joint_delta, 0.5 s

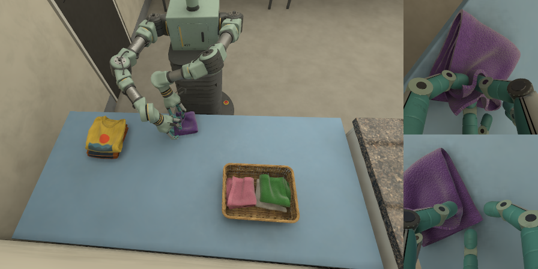R joints 95 21 -108 65 -80 82 -120, 587 -74 850, -13 37 -92, 65 -67 -37, 38, tips 0 -27 146, 23 14 147, -23 13 147. L joints 100 -11 -112 85 -130 111 133, 486 -59 848, 30 36 -88, 21 88 43, 4, tips 0 8 143, 10 -5 142, -9 -6 143. Torso joints 282. Base. Camera 1155 175 1835, -49 -10 -87, -7 99 -7

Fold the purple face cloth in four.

R509499499479504522476499t500500500i500500500m500500500 L500500500500500500500530t500522504i516491505m483492504 B500500500
